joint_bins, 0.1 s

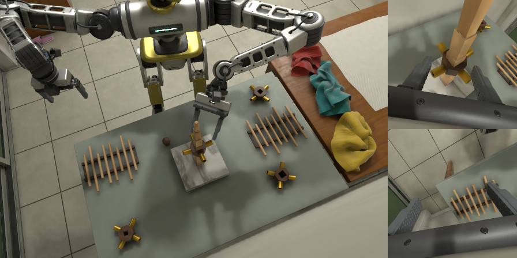R joints 34 104 -15 127 -68 98 -147, 277 -374 251, 0 0 -100, 0 100 0, 110. L joints 109 50 -108 130 47 -51 -110, 472 82 232, 70 -39 -60, -50 -87 -2, 66. Torso joints 339. Base. Camera 810 37 1005, -42 2 -91, 12 99 -4

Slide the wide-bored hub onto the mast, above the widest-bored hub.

128 128 128 128 128 128 128 255 133 135 127 127 136 119 125 154 128 128 128 128
